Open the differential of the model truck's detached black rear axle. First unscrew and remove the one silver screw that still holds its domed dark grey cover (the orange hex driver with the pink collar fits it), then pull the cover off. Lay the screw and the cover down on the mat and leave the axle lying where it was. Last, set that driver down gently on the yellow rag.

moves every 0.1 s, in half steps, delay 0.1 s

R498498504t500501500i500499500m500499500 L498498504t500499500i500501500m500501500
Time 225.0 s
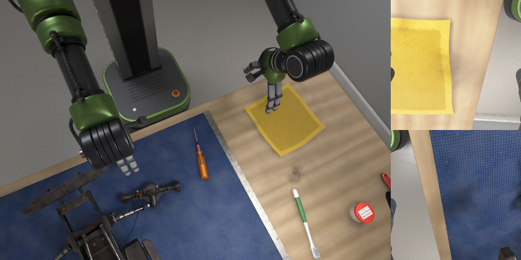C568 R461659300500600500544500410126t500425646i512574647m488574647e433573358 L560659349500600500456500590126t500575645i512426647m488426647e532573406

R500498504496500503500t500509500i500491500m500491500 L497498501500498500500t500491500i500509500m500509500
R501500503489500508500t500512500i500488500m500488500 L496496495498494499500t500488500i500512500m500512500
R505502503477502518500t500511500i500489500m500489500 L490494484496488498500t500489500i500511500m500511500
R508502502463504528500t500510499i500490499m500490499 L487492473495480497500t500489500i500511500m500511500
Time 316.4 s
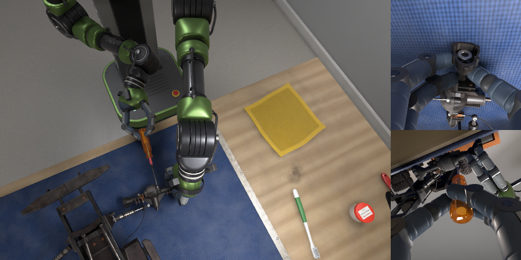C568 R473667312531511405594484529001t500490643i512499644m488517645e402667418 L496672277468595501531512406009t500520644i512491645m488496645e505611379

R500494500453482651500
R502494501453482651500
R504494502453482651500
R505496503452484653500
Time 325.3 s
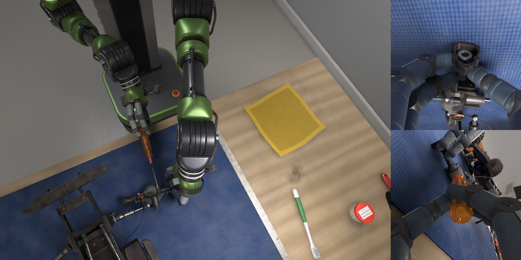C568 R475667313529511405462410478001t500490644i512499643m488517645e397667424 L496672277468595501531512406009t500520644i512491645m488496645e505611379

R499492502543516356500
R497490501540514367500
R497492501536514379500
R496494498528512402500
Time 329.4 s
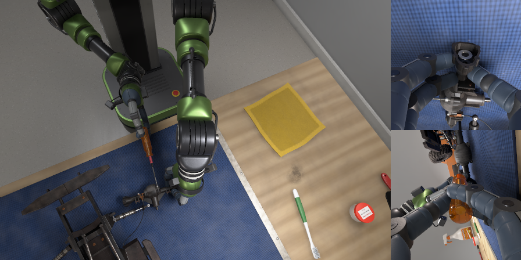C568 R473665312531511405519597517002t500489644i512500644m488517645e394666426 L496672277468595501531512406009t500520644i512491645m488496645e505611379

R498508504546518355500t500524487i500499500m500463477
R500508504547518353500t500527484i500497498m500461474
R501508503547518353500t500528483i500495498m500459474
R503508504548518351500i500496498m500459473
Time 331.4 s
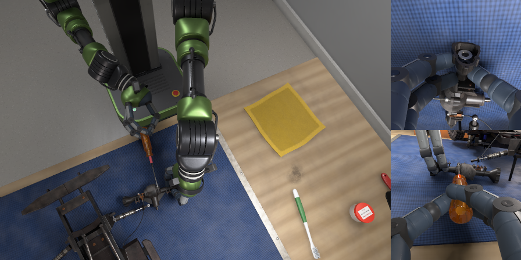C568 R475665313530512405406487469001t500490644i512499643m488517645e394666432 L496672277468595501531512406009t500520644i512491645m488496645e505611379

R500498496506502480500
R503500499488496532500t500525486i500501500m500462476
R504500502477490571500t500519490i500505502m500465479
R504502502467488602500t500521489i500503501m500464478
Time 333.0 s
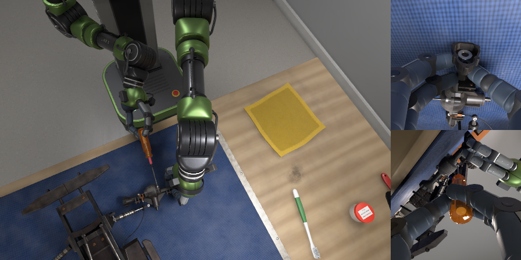C568 R473667312530510405575436517001t500490644i512499643m488517645e401667419 L496672277468595501531512406009t500520644i512491645m488496645e505611379

R499494502455482652500
R499494502455482652500
R500494500453482651500
R502494501453482651500
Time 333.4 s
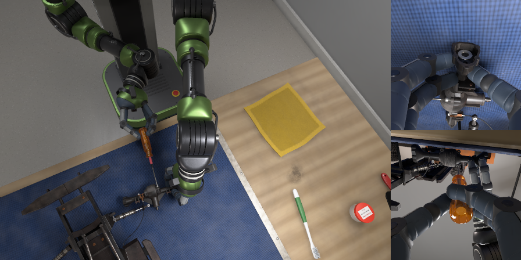C568 R472666312531512406593519532001t500490644i512499643m488517645e400667419 L496672277468595501531512406009t500520644i512491645m488496645e505611379

R504496502453482651500
R504496502454482650500
R505498503454482650500
R503500504462486625500
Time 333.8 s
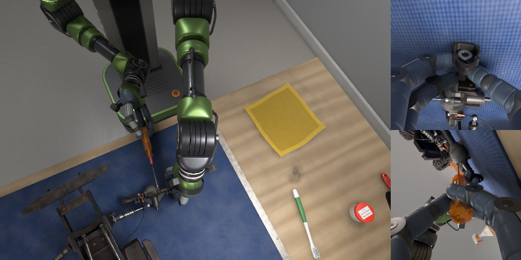C568 R473665312530512405541588524001t500490644i512499643m488517645e396667423 L496672277468595501531512406009t500520644i512491645m488496645e505611379

R499502506475490582500
hold
R500500504495498513500
Rt500526485i500499500m500461475
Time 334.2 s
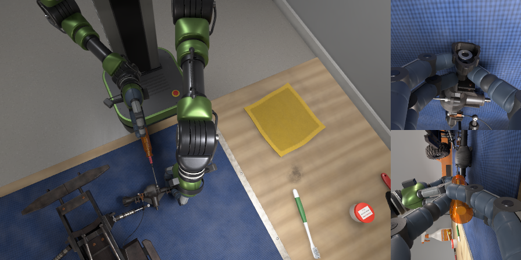C568 R473665312530512405486599508001t500490644i512499643m488517645e393666427 L496672277468595501531512406009t500520644i512491645m488496645e505611379

Rt500521489i500504502m500464478
Rt500517492i500505503m500466481
Ri500505502
R499498502502500492500i500504501
R499498502513506453500
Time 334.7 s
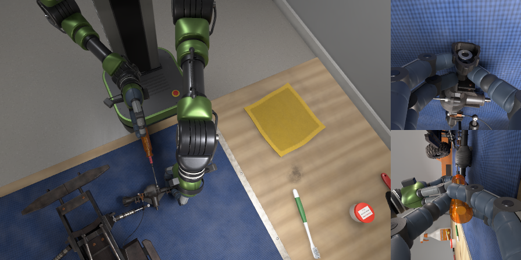C568 R473665312530512405486599508002t500489644i512500644m488517645e393666428 L496672277468595501531512406009t500520644i512491645m488496645e505611379

R496500503528510407500
R496502503539516374500
R495508502544518358500t500520490i500503502m500465479
R497508501546520355500t500524487i500500501m500463477
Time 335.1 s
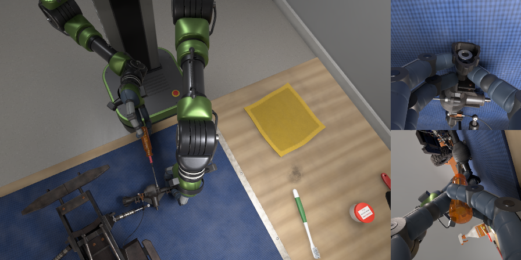C568 R472665312531511406536591522002t500489644i512500643m488517645e395666425 L496672277468595501531512406009t500520644i512491645m488496645e505611379

R499510502547518353500t500527484i500497499m500460475
R503508504547518353500t500528482i500496497m500459473
R504508505548518351500t500528483i500496498
R504506505550518352500i500497498
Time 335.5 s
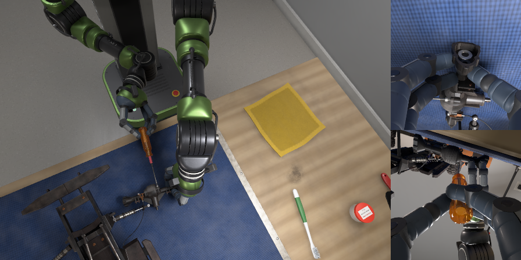C568 R472666312531510405591526532001t500490643i512499643m488517645e399667420 L496672277468595501531512406009t500520644i512491645m488496645e505611379

R504506505550518352500
R506504505547516353500
R506502505547516353500
R507500504547516353500
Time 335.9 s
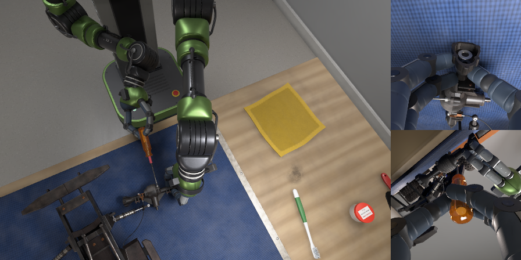C568 R473667313530510405579441519001t500490643i512499643m488517645e401667419 L496672277468595501531512406009t500520644i512491645m488496645e505611379

R507498504548516351500
R509496505548516351500
R506494505548516351500
R506492505546516350500
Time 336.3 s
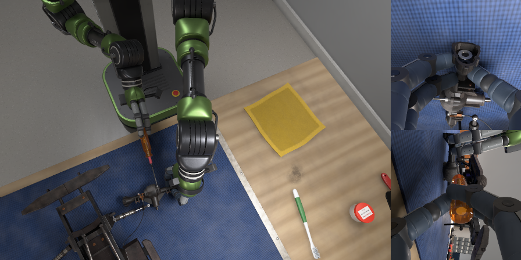C568 R474667313529510405508401492001t500490643i512499643m488517645e399667421 L496672277468595501531512406009t500520644i512491645m488496645e505611379

R504492505546516350500
R503492504546516350500
R499490502544516354500
R499490502541514364500
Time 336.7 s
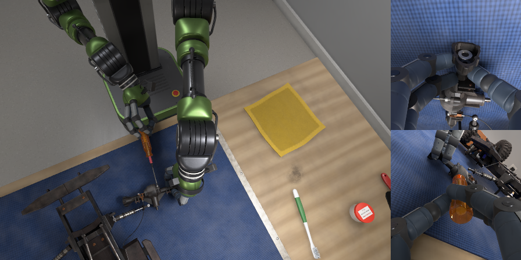C568 R475666313529511405431434471001t500490643i512499643m488517645e395666428 L496672277468595501531512406009t500520644i512491645m488496645e505611379

R497492501537514377500
R496494500531512397500
R495496497520510431500
R497498496507504474500
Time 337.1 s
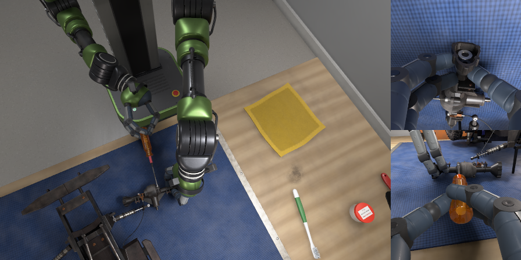C568 R475665313529512405405499470001t500490643i512499643m488517645e393665432 L496672277468595501531512406009t500520644i512491645m488496645e505611379

R504500497490496528500t500525486i500500501m500461475
R506500501477490569500t500519490i500505502m500465479
R504502502469488599500t500517492i500505503m500466481
R499504502461486622500t500521489i500502501m500464478
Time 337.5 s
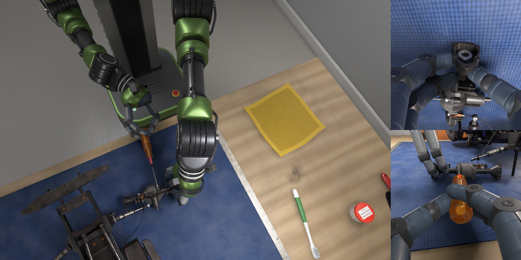C568 R475665313530511405405490469002t500490644i512500644m488517645e394666432 L496672277468595501531512406009t500520644i512491645m488496645e505611379

R497506501459484636500t500525486i500498499m500462476
R496504500456484646500t500528483i500495497m500460474
R494504499455484648500
R494502499454484650500i500496498
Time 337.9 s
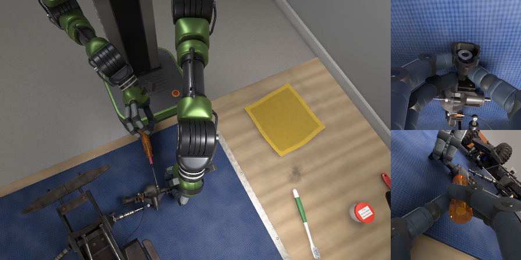C568 R475667313530511405449418474001t500490644i512499643m488517645e396666427 L496672277468595501531512406009t500520644i512491645m488496645e505611379

R494502499454484650500m500460473
R496500500453484651500
R496500500453484651500
R496498500456484650500
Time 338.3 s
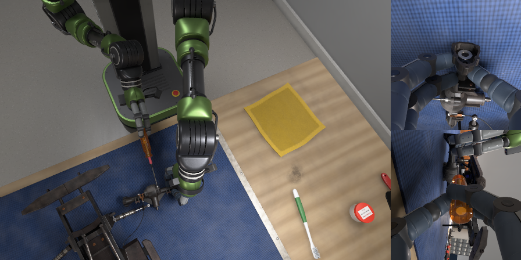C568 R474667312530510405520402496001t500490644i512499643m488517645e399667421 L496672277468595501531512406009t500520644i512491645m488496645e505611379

R496498500456484650500
R497496501456484650500
R497496501453482651500
R499496502453482651500
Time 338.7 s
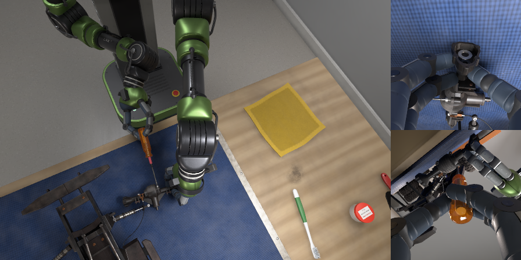C568 R472667312530511405589462524001t500490644i512499643m488517645e402667419 L496672277468595501531512406009t500520644i512491645m488496645e505611379

R499496502453482651500
R500494500453484651500
R502494501453484651500
R504494502453482651500
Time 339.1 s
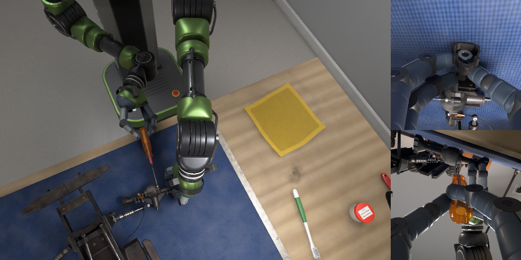C568 R472666312530512405581548532001t500490644i512499643m488517645e400667420 L496672277468595501531512406009t500520644i512491645m488496645e505611379

R504496502454482650500
R504496502454482650500
R503500504460484628500
R500502504474490585500
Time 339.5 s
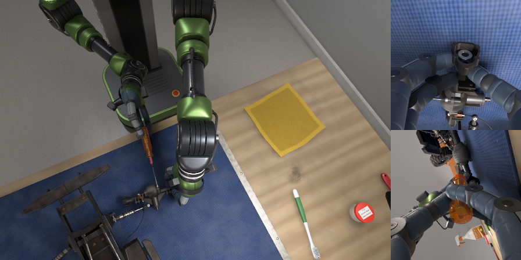C568 R473665312530512405513598516001t500490644i512499643m488517645e395667424 L496672277468595501531512406009t500520644i512491645m488496645e505611379

R499502506
hold
Rt500526485i500499500m500460475
Rt500521489i500503502m500464478
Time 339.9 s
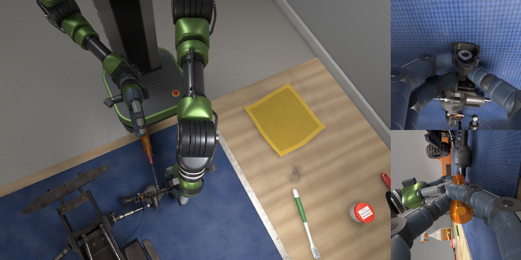C568 R473665312530512405486599508001t500490644i512499643m488517645e393666428 L496672277468595501531512406009t500520644i512491645m488496645e505611379

Rt500518491i500506502m500466481
Rt500518492i500505502
R499498502503502495500
R499498502513506457500
R497500501526510412500
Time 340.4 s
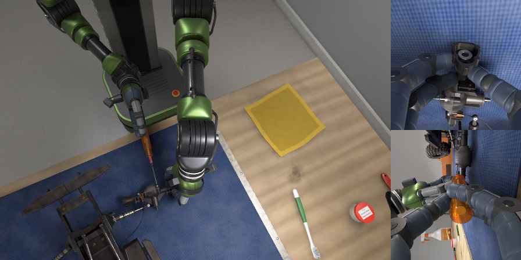C568 R473665313530512405488599509002t500489644i512500644m488517645e393666428 L496672277468595501531512406009t500520644i512491645m488496645e505611379

R497502501538514375500
R497506501543518360500t500520489i500503501m500465479
R499508502546518355500t500524487i500499500m500463477
R499510502549520354500t500527484i500497499m500460475
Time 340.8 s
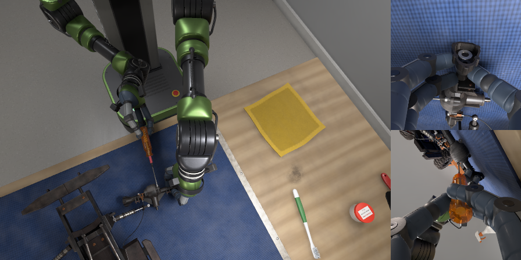C568 R472665312531511406553581526002t500489644i512500644m488517645e396667424 L496672277468595501531512406009t500520644i512491645m488496645e505611379

R501510503549518354500t500528483i500496498m500459474
R503508504548518351500m500459473
R504508505548518351500
R506504505548518351500
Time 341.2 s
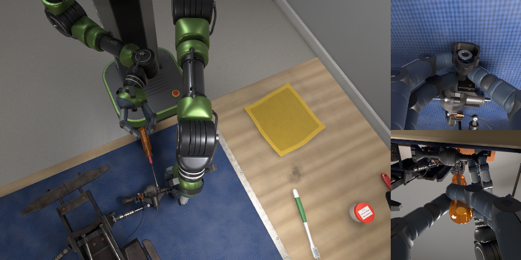C568 R472667312531510405595506531001t500490644i512499643m488517645e400667420 L496672277468595501531512406009t500520644i512491645m488496645e505611379

R506502505549518354500
R506502505547516353500
R507500504547516353500
R509498505548516351500
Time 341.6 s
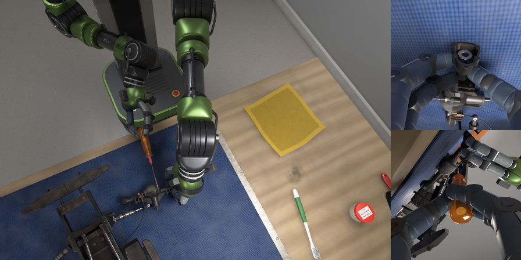C568 R473667313530510405566426513001t500490644i512499643m488517645e401667419 L496672277468595501531512406009t500520644i512491645m488496645e505611379

R509496505548516351500
R506494505546516350500
R504494505546516350500
R504492505546516350500
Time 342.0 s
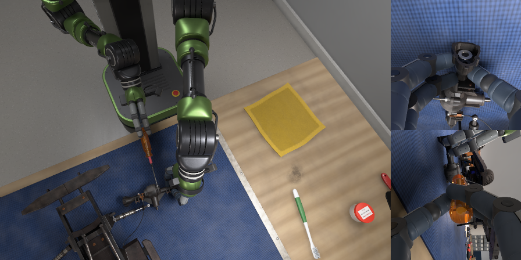C568 R474667313529510405489402486001t500490644i512499643m488517645e398667422 L496672277468595501531512406009t500520644i512491645m488496645e505611379

R503492504546516350500
R501490503545516352500
R497490501541516364500
R497492501537514377500
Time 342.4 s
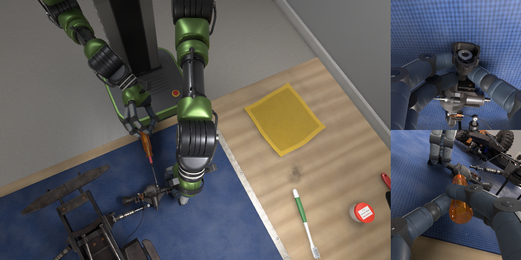C568 R475666313529512405419450469001t500490644i512499643m488517645e395666429 L496672277468595501531512406009t500520644i512491645m488496645e505611379

R496494500530512394500
R496496498520508427500
R497498496508504468500
R502500496492498523500t500526485i500499500m500461475
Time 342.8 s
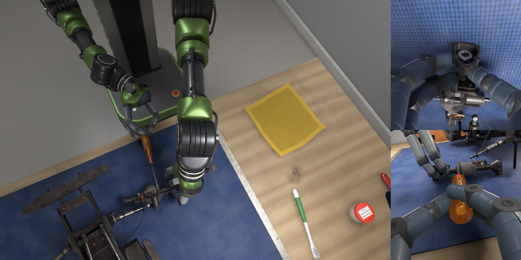C568 R474665313529512405404505471001t500490644i512499643m488517645e393665433 L496672277468595501531512406009t500520644i512491645m488496645e505611379

R504500500479492566500t500520489i500504502m500464478
R504502502470488597500t500519490m500465479
R502504501462486620500t500523487i500501500m500463477
R498506499459484636500t500527484i500497498m500461474
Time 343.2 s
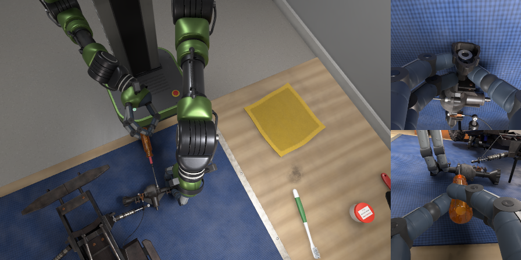C568 R475666313530511405408477468002t500489644i512500644m488517645e394666431 L496672277468595501531512406009t500520644i512491644m488496645e505611379

R496506500456484646500t500528482i500495497m500460473
R494504499454484650500t500528483i500496498
R492502498453484651500
R492500498453484651500
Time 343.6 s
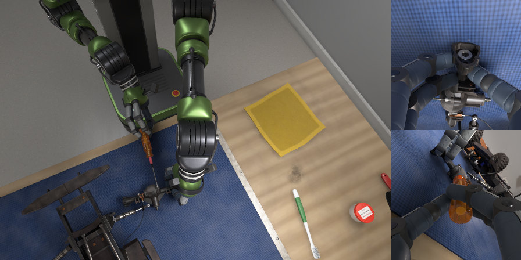C568 R475667313531510405465409479001t500490644i512499643m488517645e396667426 L496672277468595501531512406009t500520644i512491644m488496645e505611379

R494500499453486651500
R494498499453486651500
R494496499452484653500
R494496499454484654500
